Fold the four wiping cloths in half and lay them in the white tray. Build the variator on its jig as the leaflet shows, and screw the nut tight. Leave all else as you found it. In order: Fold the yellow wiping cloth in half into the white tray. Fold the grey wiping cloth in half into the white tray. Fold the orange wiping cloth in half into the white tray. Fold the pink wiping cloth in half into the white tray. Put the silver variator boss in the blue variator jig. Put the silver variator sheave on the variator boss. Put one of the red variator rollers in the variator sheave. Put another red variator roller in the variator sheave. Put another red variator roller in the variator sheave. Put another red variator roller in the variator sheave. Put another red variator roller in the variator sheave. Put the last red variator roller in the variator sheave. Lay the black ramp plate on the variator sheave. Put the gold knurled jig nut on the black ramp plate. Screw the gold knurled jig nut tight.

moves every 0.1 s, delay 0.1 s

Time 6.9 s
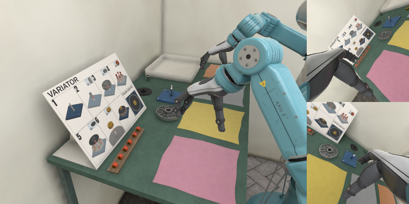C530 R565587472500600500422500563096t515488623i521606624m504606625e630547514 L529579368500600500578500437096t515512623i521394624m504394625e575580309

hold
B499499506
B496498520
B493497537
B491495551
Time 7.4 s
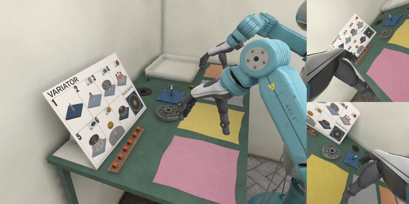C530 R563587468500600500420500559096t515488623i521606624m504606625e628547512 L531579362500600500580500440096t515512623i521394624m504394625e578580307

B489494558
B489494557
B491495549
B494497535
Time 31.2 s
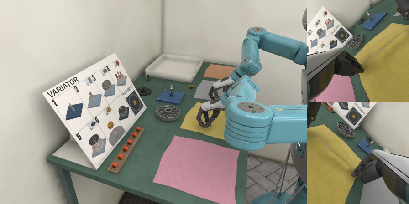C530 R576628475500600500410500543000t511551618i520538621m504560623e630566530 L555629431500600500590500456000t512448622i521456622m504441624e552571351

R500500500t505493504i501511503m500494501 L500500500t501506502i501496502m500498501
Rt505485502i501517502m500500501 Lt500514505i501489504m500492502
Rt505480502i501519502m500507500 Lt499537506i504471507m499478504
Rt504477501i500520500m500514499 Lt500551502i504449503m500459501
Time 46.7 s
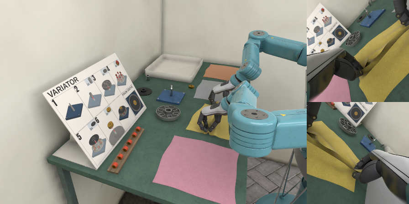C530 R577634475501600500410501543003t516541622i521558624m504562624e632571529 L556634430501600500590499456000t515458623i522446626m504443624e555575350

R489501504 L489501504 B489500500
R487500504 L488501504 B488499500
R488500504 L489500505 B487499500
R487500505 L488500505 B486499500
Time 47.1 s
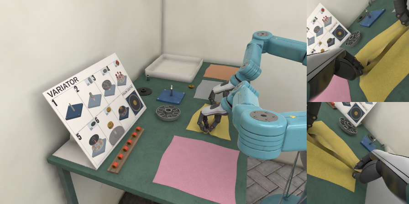C530 R577634475501600500410501543003t516541622i521558624m504562624e636571527 L556634430501600500590499457000t514457623i523447626m504444624e559575349

R486500505e498497498 L486500505 B486500500
R486500505 L486500505 B485500500
R485500506 L485500505e500497505 B484499500
R485500506 L484500506 B484499500
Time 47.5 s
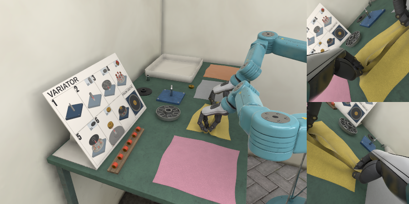C530 R577634475501600500410501543003t516541622i521557624m504562624e641570523 L556634430501600500590499457000t514457623i523447626m504443624e565575347

R485500506 L484500506 B484499500
R484500506 L484501505 B484499500
R484500506 L484500506 B484500500
R484500506 L484500507 B483500500
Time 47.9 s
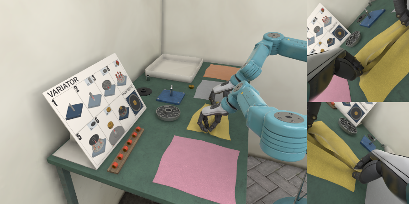C530 R577634475501600500410501543003t516541622i521557624m504562624e646571520 L556634430501600500590499456000t514457623i523447626m504443624e572575347

R484500506 L484500506 B483499500
R485500506 L485500505 B484499500
R485500506 L485500506 B484499500
R484501505e495498495 L484500506 B484499500
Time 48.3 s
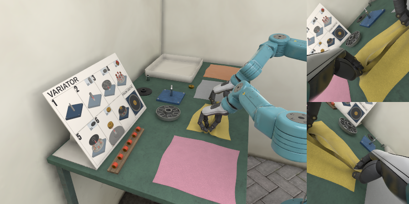C530 R578634475501600500410501543003t516541622i521557624m504562624e651572515 L556634430501600500590499456000t514457623i523447626m504443624e578575346

R485500506 L485500505 B485499500
R486500506 L486500505e499497508 B486500500
R487500505 L486500505 B486500500
R488500505 L487500505 B487500500
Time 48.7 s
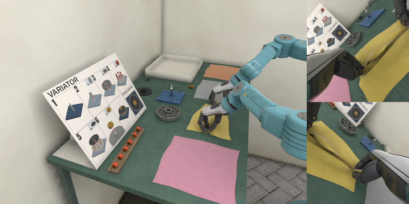C530 R577634475501600500410501543003t516541622i521557624m504562624e655571511 L556634430501600500590499456000t514457623i523447626m504443624e584575347

R488500504 L489500504 B488499500
R488501504 L489501504 B488499500
R490500504 L490501504 B489499501
R492499504 L491500503 B491500500
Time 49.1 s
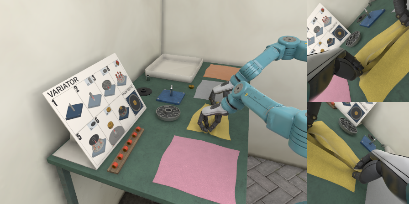C530 R578634475501600500410501543003t516541622i521557624m504562624e659572507 L556634430501600500590499456000t514457623i523447626m504443624e590575347

R492500503 L492500503 B492500500
R492501502 L493500503 B493500500
R494500502 L494500502 B494500500
R495500502 L495500502 B495500500
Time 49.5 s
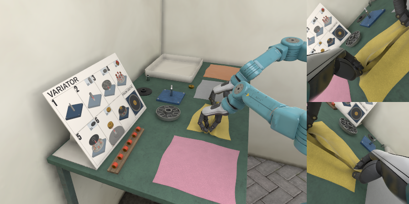C530 R577634475501600500410501543003t516541622i521557624m504562624e661573504 L556634430501600500590499457000t514457623i523447626m504443624e593576348

R497500501 L496500502 B496500500
R498500501
B499500500
hold
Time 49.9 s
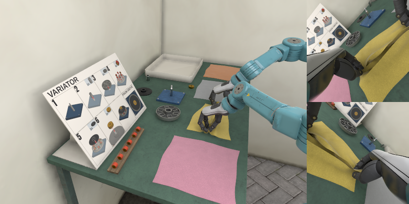C530 R578634475501600500410500543003t516541622i521557624m504562624e662573502 L556634430501600500590499456000t514457623i523447626m504443624e595576348

hold
hold
hold
L500500500
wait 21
Rt501510497i500491497m501499500 Lt503488495i497512495
Rt499494503i500506503m500511503 Lt502505502i498495501m500488503
Rt499465505i500529504m500529504 Lt501536504i500467503m500466504
Rt499449501i500545500m500536503 Lt502554501i500451500m500459503
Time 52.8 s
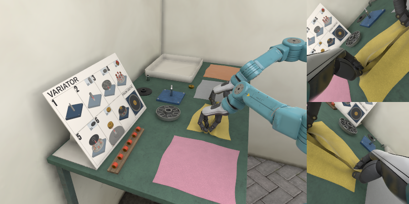C530 R578634475500600500410500543005t516541623i521558625m504564624e662573502 L556634430501600500590500457000t513457623i522446626m504442624e595576348

Rt500454498i500540497m500534499 Lt501549498i499458498m500460498
Ri500525494m500525496 Li498471494m500475497
Ri500509497m500517495 Li499489497m500489498
Ri500503499m500504499 Li500495498m500498499
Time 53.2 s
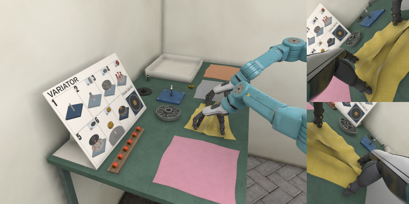C530 R578634475500600500410500543096t515491624i521603625m504604626e662573502 L556634430501600500590499457096t515509624i521398626m504395626e595576348

Rm500498500
Rm500496502
hold
Li500501500
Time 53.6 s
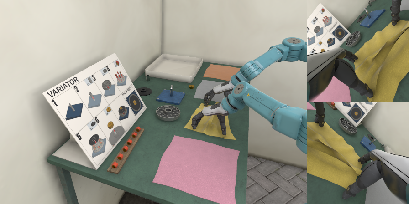C530 R578634475501600500410500543096t515488623i521606624m504607625e662573502 L556634430501600500590499457096t515512623i521394624m504393625e595576348

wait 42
R500499500 L500499500
R500497500 L500497500
R500493500 L500493500
R500489500 L500489500
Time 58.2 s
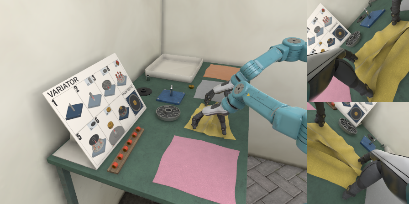C530 R578634475501600500410500543096t515488623i521606624m504607626e662573502 L556634430500600500590500457096t515512623i521395624m504393625e595576348

R500487500 L500487500
R500486500 L500486500
R500487500 L500487500500500501500
R501491500 L501491500
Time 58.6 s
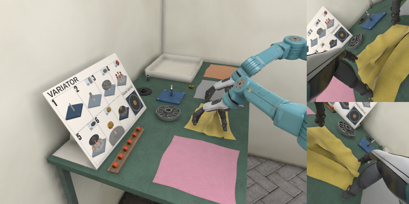C530 R578629475500600500410500543096t515488623i521606624m504607626e662571503 L556628430500600500590500457096t515512623i521395624m504393625e595574348

R501495500 L502497499
R503497499 L505499498500499499500
R505498498 L508500497
R507498498500499500500 L512500496499499499500
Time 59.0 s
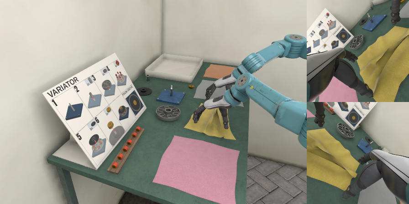C530 R578626474501600500410500543096t515488623i521606624m504607626e662569503 L557626429500600500590500457096t515512623i521395624m504393625e595573347

R509499497499498499500 L514500496499499499500
R510499496499498498500 L516500495499498499500
R511499496 L517500494500498499500e500495494
R512499495500498499500 L518500493500498498500
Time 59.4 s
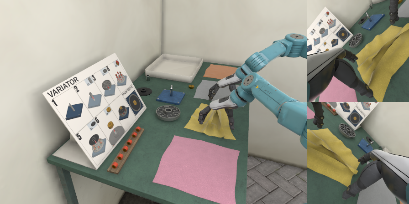C530 R582625473502600499409502541096t515488623i521606624m504607626e664569505 L563626427501600499591498459096t515512623i521395624m504393625e595572345

R512499495499498499500e504496504 L519499494
R512499495499498498500e505495504 L519500494499499498500
R512500496e505495504 L518500494
R511500496500499499500e504498504 L517500494499499499500
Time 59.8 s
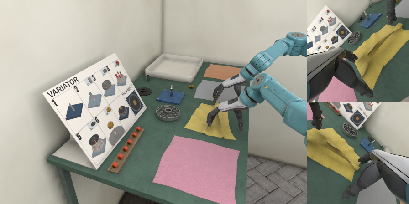C530 R587625471503600498408504539096t515488623i521606624m504607626e666568507 L571626424503600499592497461096t515512623i521395624m504393625e595571342

R510500496 L515500495
R509500496 L513501495500499499500
R509502497 L511502496
R508507497 L510506497
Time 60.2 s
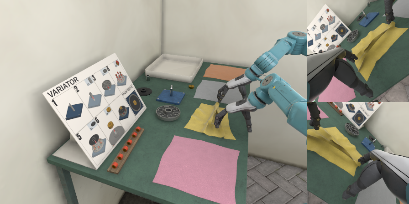C530 R591625469504600499408504538096t515488623i521606624m504607626e668567508 L578626422504600499592496462096t515512623i521395624m504393625e595570340

R507511497 L509511498
R506513497 L508513498
R505512498 L506512498
R504510498 L504509498
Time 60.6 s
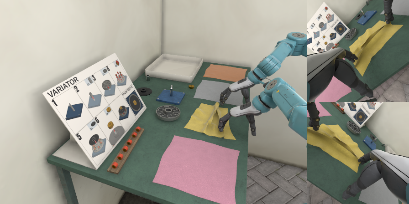C530 R594629468504600499408504538096t515488623i521606624m504607626e669569509 L581630421505600499593495462096t515512623i521395624m504393625e595572339

R503507499 L503506499
hold
L501501500
hold
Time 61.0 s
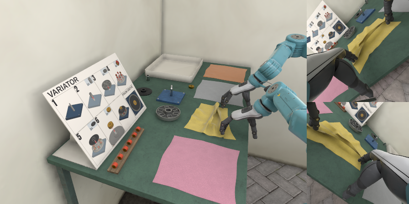C530 R596632467504600499408504538096t515488623i521606624m504607626e669571510 L583633420505600498593495462096t515512623i521395624m504393625e595574339

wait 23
R499501499 L502499500
R497502498499499499500 L505498499500500501500
R497502498 L508498499
R497502498 L509499498500500502500
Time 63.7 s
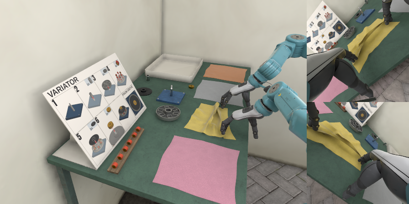C530 R595632467505600498407505537096t515488623i521606624m504607626e668571509 L584632420504600498592496462096t515512623i521395624m504393625e595574339

R498503498 L508501498501500503500
R499504499 L507503498501500503500
R500504500 L505506499501500503500
R501503500 L504507499501500504500e500501501
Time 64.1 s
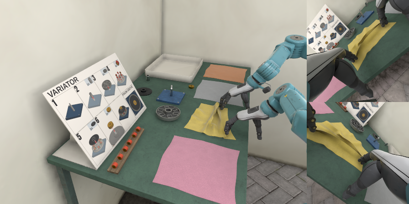C530 R594633466505600498407506537096t515488623i521606624m504607626e668572509 L587633419500600500593499462096t515512623i521395624m504393625e595574338

R501501500500500501500 L502507499501500504500
R501501500 L501504500
L501503500501500501500
hold
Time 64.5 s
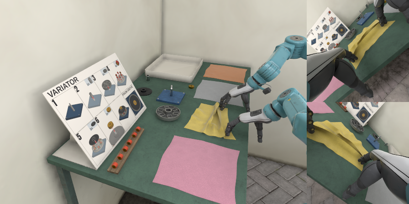C530 R595634466504600498407505537096t515488623i521606624m504607626e668572509 L588635419496600501592504462096t515512623i521395624m504393625e595575339

hold
R500500500
Rm500499499
hold
L500501500
R500501500 L500502500
R500502500 L500502500
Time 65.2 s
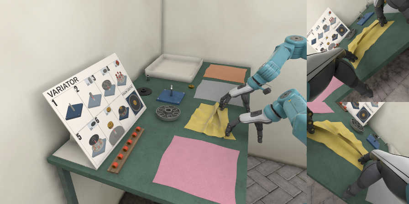C530 R595634466504600498407505537096t515488623i521606624m504606625e668572509 L588635419495600502592505462096t515512623i521395624m504393625e595576338

Rm500501501 L500502500
R500502500 L500502500
L500502500
Lm501500501
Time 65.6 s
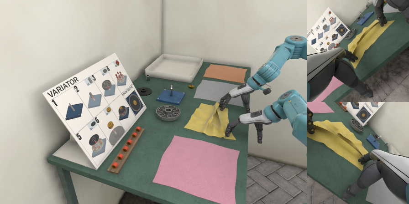C530 R595634466504600498407504537096t515488623i521606624m504606625e668573509 L588636419495600502592506462096t515512623i521395624m504393625e595576339

Lm501501501
R500502500500500499500
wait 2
Rm501502500
R501502500
R503502499 L502503499500500500500
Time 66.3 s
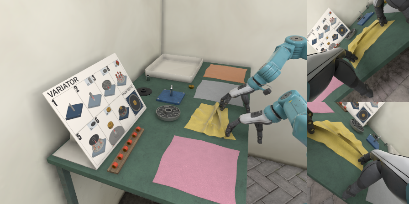C530 R595634466504600498407504537096t515488623i521606624m504606626e668572509 L588636419494600502592506462096t515512623i521395624m504394625e595576339

R506502498500501499500 L504503498500500502500
R510502497 L506504497501500503500m500501501
R513502496500500500500 L508504496502500504500
R515502495501500502500m500495500 L510504495503500505500m500504501
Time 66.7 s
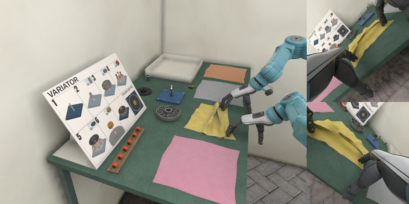C530 R597635465504600499408504538096t515488623i521606624m505611625e668573509 L589637418491600503592510463096t515512623i521395624m505391625e595577339

R516503495502500504500 L510504495503500506500m500505501
R514504496502500505500m499494501 L508504495502500506500
R512504496502500506500 L507504496501500505500m500504500
R512505496503500507500m499496501 L506504497501500504500m499504500
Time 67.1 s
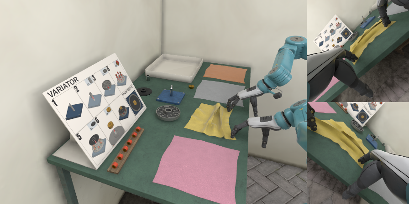C530 R603635463498600501407497538096t515488623i521606624m505607625e671574511 L593638416482598507591519463096t515512623i521395624m505393626e595580338

R512506497503500507500 L506505497502500504500
R511506497503500507500 L506505496502500505500
R511505496503500507500 L506504496502500505500
R512505496503500507500 L506504496502500504500
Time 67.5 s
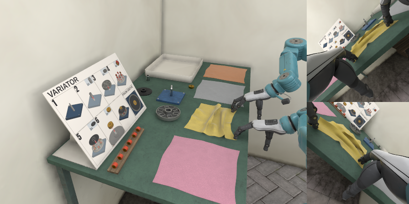C530 R607637462487599506408485537096t515488623i521606624m504607625e672577512 L595639415475596510589527464096t515512623i521395624m504393625e595583338

R511505496502500507500 L506505497501500504500m500504501
R510505496502500507500 L506505497501500505500
R510506497503500507500m501497501 L506506497502500505500
R510507497503500507500 L506506497502500504500
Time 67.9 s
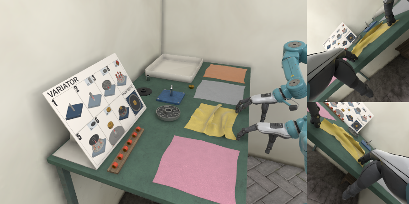C530 R612639460476597510411474537096t515488623i521606624m504606625e673581513 L597641414468594513587535464096t515512623i521395624m504393625e596586339

R510507496503500507500 L506506497502500504500m500505501
R511507496503500507500 L506506496501500504500
R511507496503500507500 L506505496501500504500
R510507497503500507500 L505506496502500505500m500507501
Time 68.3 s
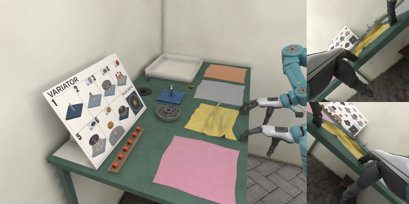C530 R615641459465592515414462535096t515488623i521606624m505607625e672586512 L599642413461591516584542466096t515512623i521394623m504392625e596589340

R509506498503500506500 L505506497502500504500
R508506498502500505500 L505505497501500503500
R507506498502500505500m499496500 L504505498501499503500m500508501
R505506498501500504500 L503505498
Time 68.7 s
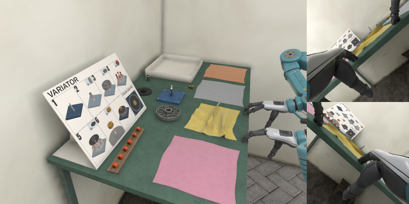C530 R619643458456588518419452533096t515488623i521606624m505607625e672591510 L601644411455587519581549467096t515512623i521393623m504392625e597592342

R503505499501500502500 L502505498500500501500i500503501
Li499506502m499509502
Ri500498501 Li499508502
R501502500m500494501 Li499509503m499510502
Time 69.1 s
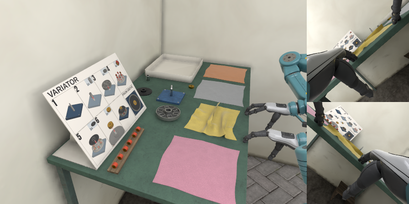C530 R620644458451585520421447532096t515488623i521607624m504608625e671593509 L601644411452585520579552468096t515513623i521393623m504391625e597594342

Ri500497501 L501503499i499511503
Rm500493501 Li500512503m500510501
Ri500497501 Li500513503m500510501
Ri500497501 Li500513503
Rm500493502 Li499514503
Ri500496501
Rm500493502
hold
Rm500492501
hold
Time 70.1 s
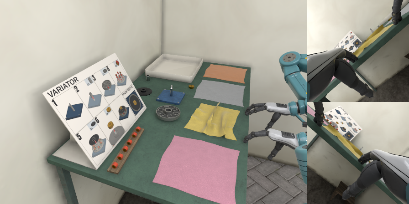C530 R620644458451585520421447532096t515488623i521605624m504607625e671593509 L601644411451585520579553468096t515512623i521397625m504395625e597594343

Lm500507501
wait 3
Ri500496501 Lm500506501
Ri500495501
Ri500494502
Ri500493502
Ri499491502 Li500513503
Ri499490502 Lm500505501
Ri499490503
Ri500489503
Ri500488503
hold
R501502500499500497500i500488503m500495501 L501503499498500497500m500505501
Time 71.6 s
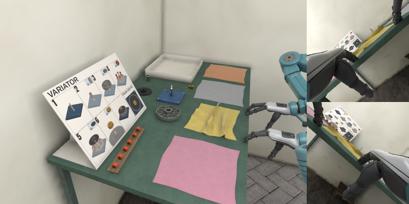C530 R620643458451585520422447532096t515488623i521602625m504604626e671593509 L601644411451585520579553468096t515512623i521397625m504394625e597594343

R501499500499500495500m500496500 L501500500497500496500
R500496500499500494500i499488502m500497500 L500496500497500494500m500504501
R499493501498500493500 L500493501497500492500i499512502
R497491501497500491500i499492501m500502500 L499491502496500492500i499510502
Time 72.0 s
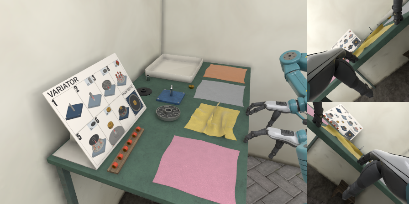C530 R620642458455587519419451533096t515488623i521597627m504601626e671592510 L601642411455588518581548467096t515512623i521401626m504397626e597593342

R495491501497500490500m500504500 L497491503496500492500m500497499
R491491502497500491500i500499500m500505499e501483504 L494491504497500492500m500496499e498484495
R487491504496500491500i501507499e501481503 L492491504497500492500i500502500m500496499
R483492505496500491500i501512498m500502500 L490492505497500493500i501492498
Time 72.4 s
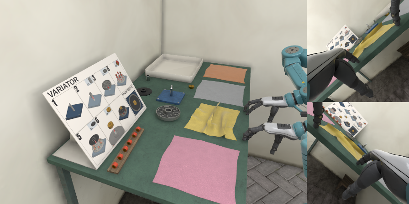C530 R618638458467593514414464535095t515488623i520592627m504605625e672586512 L600638412466593513586537465095t515512623i520409628m504395626e596588340

R481494505496500491500i501512497 L489494506497500493500i501486497
R479496505497500491500 L489495507498500493500i501486497
R479497506497500492500i500503499 L489496507498500493500
R481499505497500493500 L489500506498500494500
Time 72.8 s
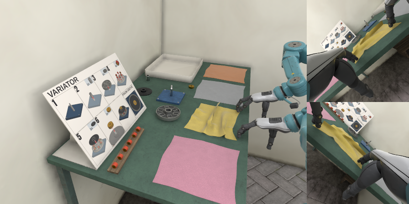C530 R610636460480598509410478537096t515488623i521602626m504607626e672580513 L596636415476597509590526464096t515513623i521396625m504394625e595583338

R482500506497500493500 L490503505498500494500
R485501505497500495500 L492504504498500494500
R489501504498500497500 L494503504498500496500
R495502502499500498500e498496499 L497502502499500498500
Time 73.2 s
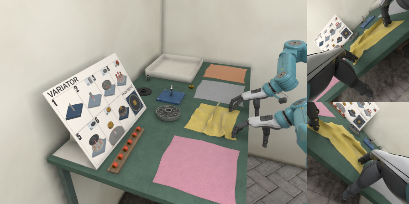C530 R603636463489599505408488538096t515488623i521606624m504607626e671579512 L592637417484599506591517463096t515512623i521395624m504394625e595582338

hold
hold
R500500500
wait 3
L499502500
Le500497500
